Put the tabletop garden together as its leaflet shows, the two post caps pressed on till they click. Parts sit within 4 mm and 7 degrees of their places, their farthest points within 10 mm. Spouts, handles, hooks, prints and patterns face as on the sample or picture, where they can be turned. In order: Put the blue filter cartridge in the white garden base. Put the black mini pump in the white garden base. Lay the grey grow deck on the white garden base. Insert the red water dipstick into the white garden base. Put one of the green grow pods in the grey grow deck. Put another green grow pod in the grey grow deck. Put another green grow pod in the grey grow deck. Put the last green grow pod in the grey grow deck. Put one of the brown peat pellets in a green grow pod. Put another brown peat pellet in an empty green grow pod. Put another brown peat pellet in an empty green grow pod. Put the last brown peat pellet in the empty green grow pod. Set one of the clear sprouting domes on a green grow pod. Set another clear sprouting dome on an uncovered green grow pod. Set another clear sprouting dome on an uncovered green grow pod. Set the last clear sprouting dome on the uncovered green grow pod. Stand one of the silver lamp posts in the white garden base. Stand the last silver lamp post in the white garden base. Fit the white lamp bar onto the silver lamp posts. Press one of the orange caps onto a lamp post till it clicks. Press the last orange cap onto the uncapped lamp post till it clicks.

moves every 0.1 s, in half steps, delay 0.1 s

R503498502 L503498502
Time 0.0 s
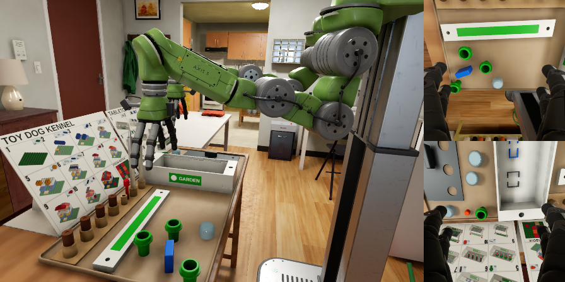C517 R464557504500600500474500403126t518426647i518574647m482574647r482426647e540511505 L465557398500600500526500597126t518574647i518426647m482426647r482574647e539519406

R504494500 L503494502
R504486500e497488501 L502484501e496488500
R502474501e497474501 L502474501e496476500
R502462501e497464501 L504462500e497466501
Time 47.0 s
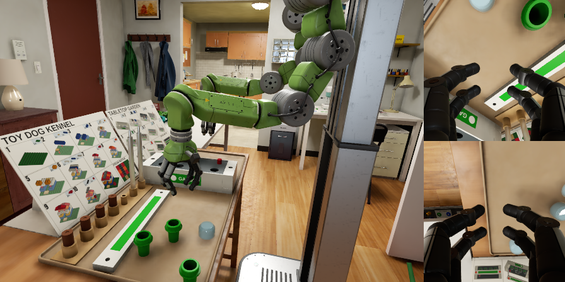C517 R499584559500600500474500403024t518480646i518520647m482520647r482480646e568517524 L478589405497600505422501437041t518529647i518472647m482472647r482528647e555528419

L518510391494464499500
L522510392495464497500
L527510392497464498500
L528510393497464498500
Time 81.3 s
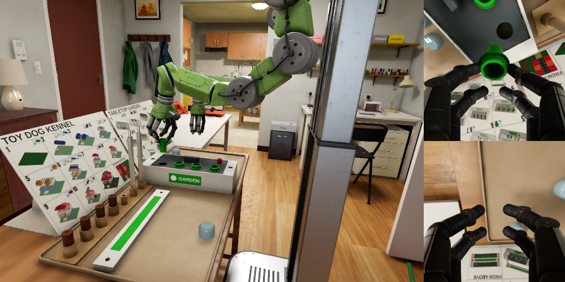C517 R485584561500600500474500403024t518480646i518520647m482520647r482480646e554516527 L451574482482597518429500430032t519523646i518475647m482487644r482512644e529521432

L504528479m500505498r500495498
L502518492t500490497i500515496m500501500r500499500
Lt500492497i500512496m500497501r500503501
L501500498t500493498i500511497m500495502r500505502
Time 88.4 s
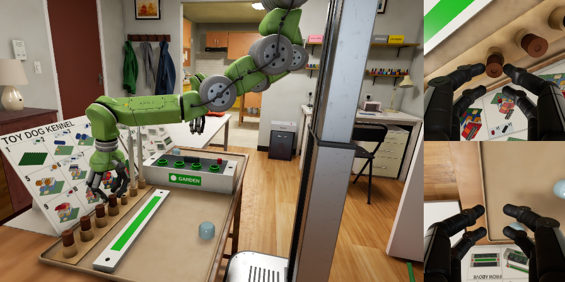C517 R485584561500600500474500403024t518480646i518520647m482520647r482480646e554516527 L425597416493600507429500430022t519519646i518481646m482481646r482519646e504519419

Lt500496500i500503500m500504500r500496500
Lt500501501i500498501m500503501
Lt500502500r500496500
Lt500497499i500505499m500503499r500497499
Lt500491497i500510497m500508496r500492497
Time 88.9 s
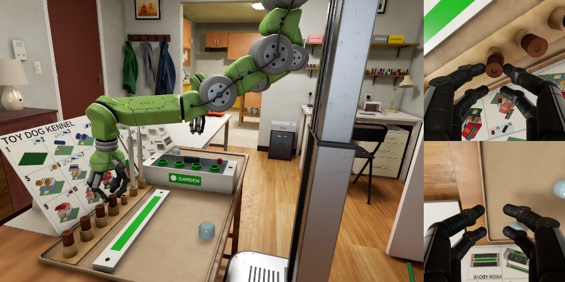C517 R485584561500600500474500403024t518480646i518520647m482520647r482480646e554516527 L425597416493600507429500430023t519519647i518480646m482485647r482515646e504519419

Lt500489497i500514496m500512495r500489496
hold
L503496499t500491497i500514495
L503484499
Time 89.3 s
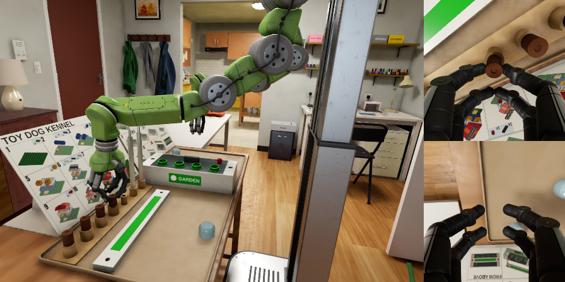C517 R485584561500600500474500403024t518480646i518520647m482520647r482480646e554516527 L425597416493600507429500430018t519516646i518482646m482494643r482507643e505519419

L503470499
L502458501
L503454502
L515458507
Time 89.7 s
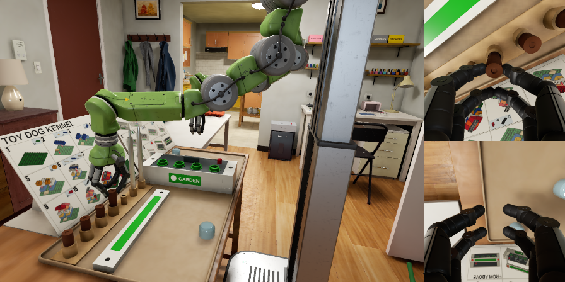C517 R485584561500600500474500403024t518480646i518520647m482520647r482480646e554516527 L425591416493600507429500430018t519516646i518482646m482494643r482507643e506518419

L529466513500498500500
L544472525e543514510
L558478531500496500500e554518512
L576480540500492500500
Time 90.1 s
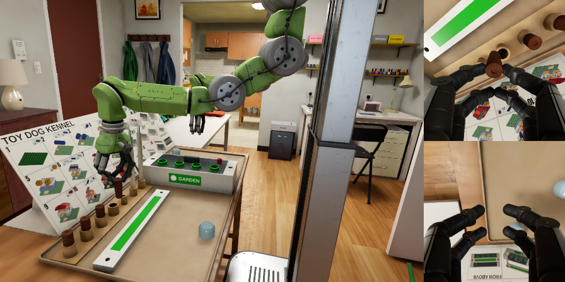C517 R485584561500600500474500403024t518480646i518520647m482520647r482480646e554516527 L432584420492599507430499429018t519516646i518482646m482494643r482507643e516521421

L589480550501490498500
L593482559501488498500
L585482569501488498500
L564480584501488498500
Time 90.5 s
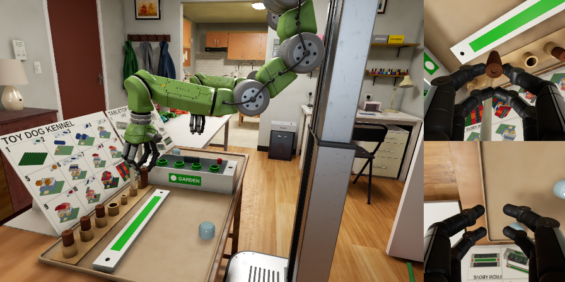C517 R485584561500600500474500403024t518480646i518520647m482520647r482480646e554516527 L450579432491599506436499423018t519516646i518482646m482494643r482507643e535522424

L542480596501488498500
L516480604503486499500
L495480607503486499500
L481482608501488498500
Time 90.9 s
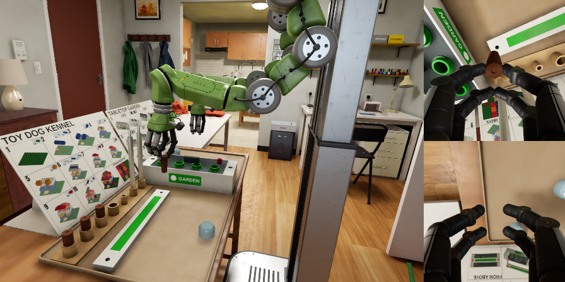C517 R485584561500600500474500403024t518480646i518520647m482520647r482480646e554516527 L457574456491599505445499417018t519516646i518482646m482494643r482507643e535520427

L472486603501490498500
L473494589503492499500
L481502573
L488508547502498501500
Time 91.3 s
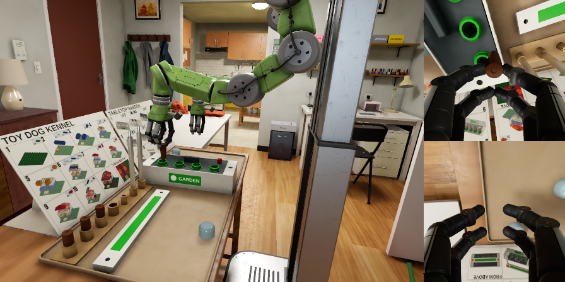C517 R485584562500600500474500403024t518480646i518520647m482520647r482480646e554516527 L451573476492600505450500414018t519516646i518482646m482494643r482507643e524517435

L496512521
L499508506
hold
hold
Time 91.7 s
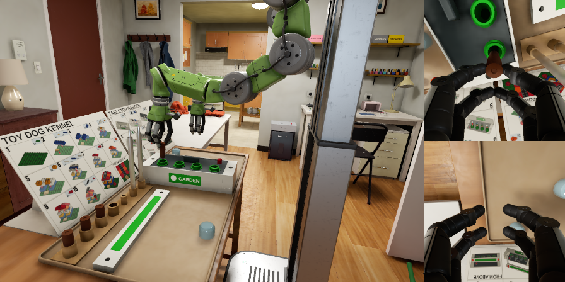C517 R485584561500600500474500403024t518480646i518520647m482520647r482480646e554516527 L450575479491599505450500413018t519516646i518482646m482494643r482507643e522517437

hold
L504508498
L504520498
L502532497
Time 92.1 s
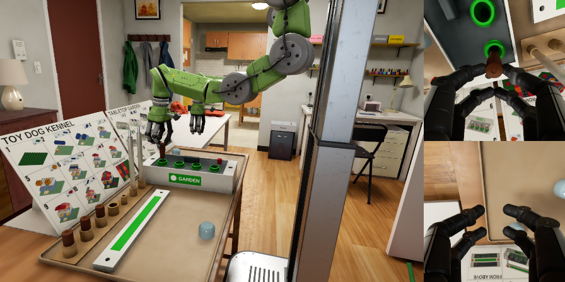C517 R485584562500600500474500403024t518480646i518520647m482520647r482480646e554516527 L450577479491599505450500413018t519516646i518482646m482494643r482507643e523518437

L502538497
L501538498
L501536498
L501528498
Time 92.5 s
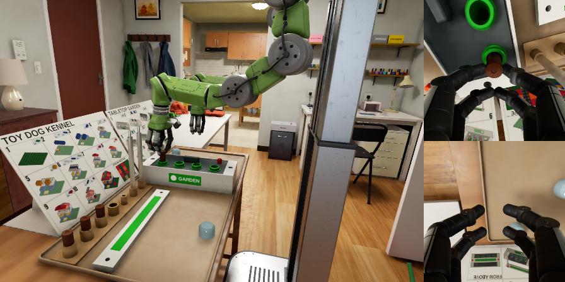C517 R485584561500600500474500403024t518480646i518520647m482520647r482480646e554516527 L450585479491600505450500413018t519516646i518482646m482494643r482507643e522520437

L503518499
hold
L501500498
hold
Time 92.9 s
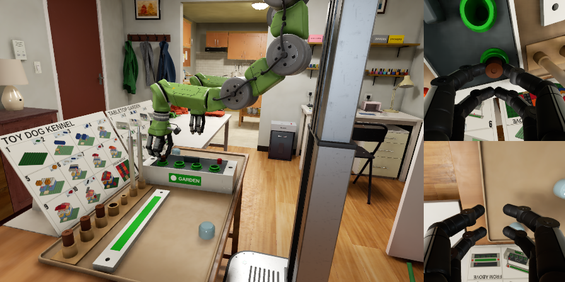C517 R485584561500600500474500403024t518480646i518520647m482520647r482480646e554516527 L450588479491599505450500413018t519516646i518482646m482494643r482507643e522521437

hold
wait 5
L502496497t500495499i500507498m500501500r500498500
Lt500501500i500501500m500501500r500499500
Li500499500m500499500r500501500
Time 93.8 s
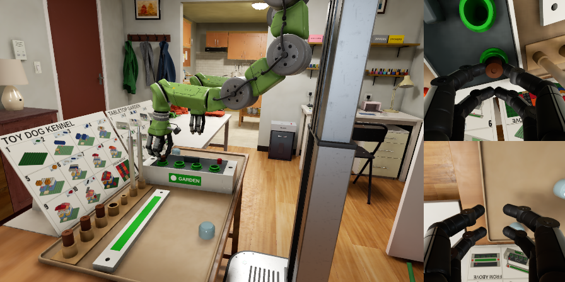C517 R485584561500600500474500403024t518480646i518520647m482520647r482480646e554516527 L450588478491599505450500413020t519518647i518482647m482493643r482507644e523521436

Lt500501500i500498500m500498500r500502500
Lt500501500i500498500m500497500r500503500
Lt500503500i500497500m500497500r500503500
L502496501t500506500i500494500m500489502r500511502
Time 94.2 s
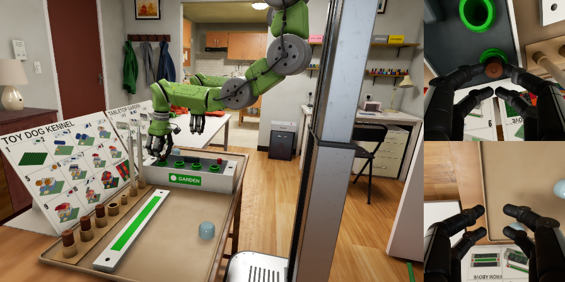C517 R485584561500600500474500403024t518480646i518520647m482520647r482480646e554516527 L450588478491599505450500413025t519520647i518479647m482490643r482510644e523521436

L502486501i500495500m500488503r500512502
L507476497i500498500m500488503r500511502
L527474479r500507502
L551478456m500496501r500504501
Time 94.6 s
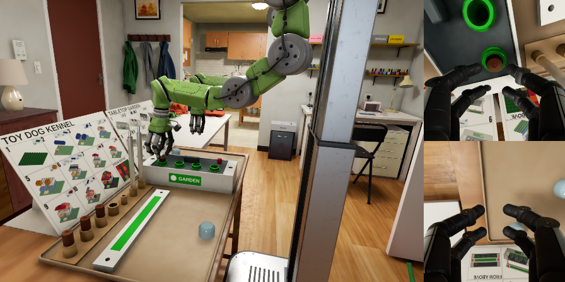C517 R484584562500600500474500403024t518480646i518520647m482520647r482480646e554516527 L454584476491599505450500413032t519524647i518476647m482478646r482522646e525520435

L565488437m500497500
L564498422
L537506410r500501500
L503510403
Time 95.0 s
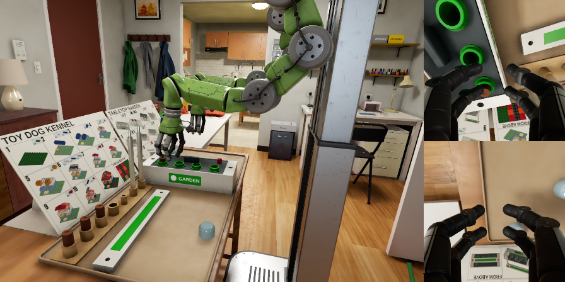C517 R485584561500600500474500403024t518480646i518520647m482520647r482480646e554516527 L464583461491599506450500413032t519524647i518476647m482476646r482524646e540521425

L473510403
Re500498500 L452510407e477512500
L440510411
L434508417
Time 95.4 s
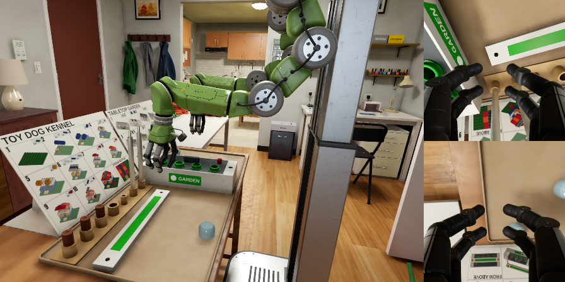C517 R484584562500600500474500403024t518480646i518520647m482520647r482480646e554515527 L453586438491599506450501413032t519524647i518476647m482476646r482524646e537523424

L431506418
L430508419
L430508419
L430508419
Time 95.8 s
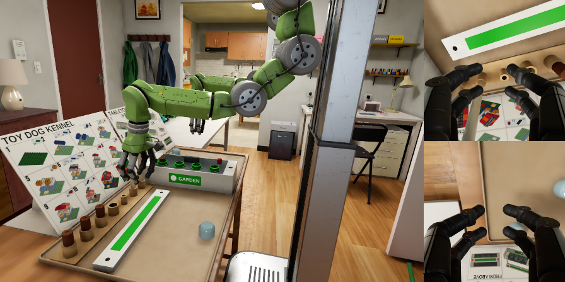C517 R485584561500600500474500403024t518480646i518520647m482520647r482480646e554515527 L440587423492599506450501413032t519524647i518476647m482476646r482524646e522522422

L429506421
L433506426499502502500
L441504436
L454502448
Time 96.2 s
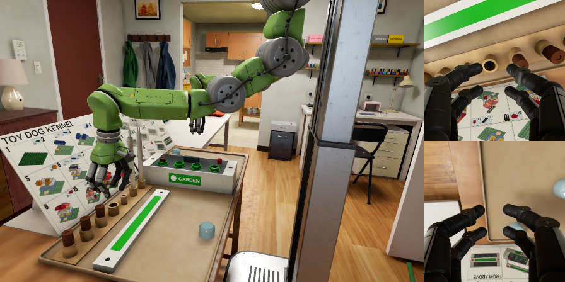C517 R484584561500600500474500403024t518480646i518520647m482520647r482480646e554515527 L424590405492599506449501414032t519524647i518476647m482476646r482524646e507518416

L470500465
L484500481
L494498491
hold
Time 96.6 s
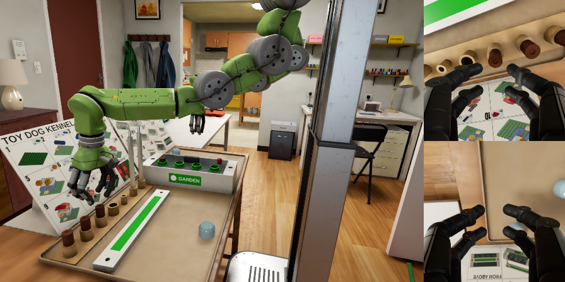C517 R485584561500600500474500403024t518480646i518520647m482520647r482480646e554515527 L421590401491599506449501414032t519524647i518476647m482476646r482524646e501516413

hold
hold
hold
hold
L500516500498500499500t500502500i500498500m500499500r500502500
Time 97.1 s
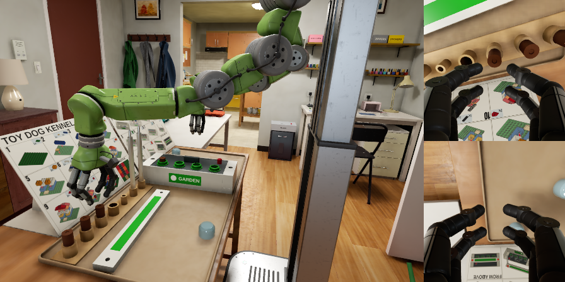C517 R485584561500600500474500403024t518480646i518520647m482520647r482480646e554515527 L421590401491599505449500414032t519524647i518476647m482476646r482524646e501516413

L502532501
L503534499
L501528498
L503516499
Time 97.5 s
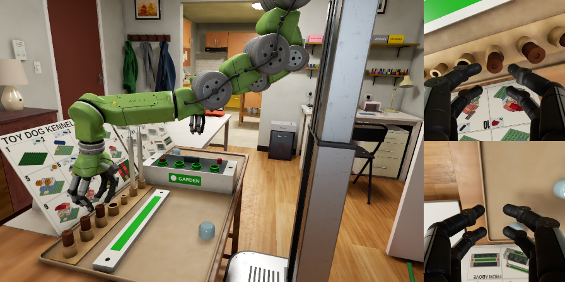C517 R485584561500600500474500403024t518480646i518520647m482520647r482480646e554515527 L420596401492600505449500414036t519526647i518474647m482475646r482526647e499517413

hold
hold
hold
hold
